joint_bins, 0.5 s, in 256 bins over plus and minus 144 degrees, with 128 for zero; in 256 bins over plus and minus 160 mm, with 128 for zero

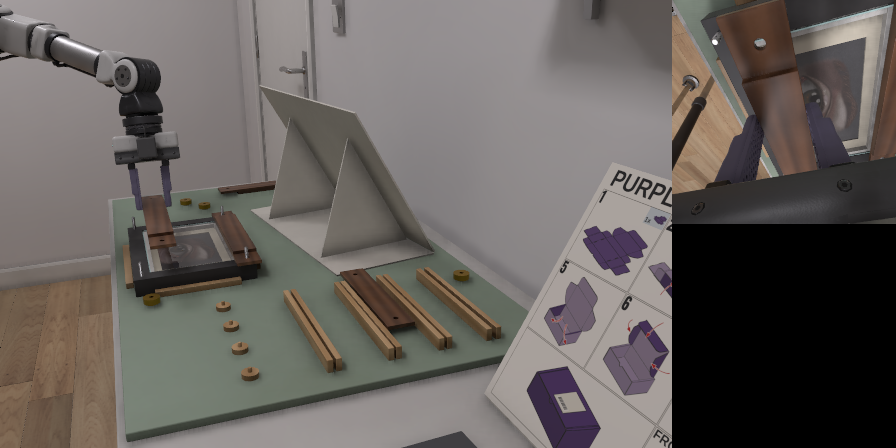R joints -61 99 101 132 80 65 46, 570 -72 107, -10 -23 -97, 92 -39 0, 39. Torso joints 685. Base. Camera 61 -1201 456, 60 73 -32, 76 -65 -4

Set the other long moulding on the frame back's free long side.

125 128 130 132 131 127 127 1 128 128 128 128
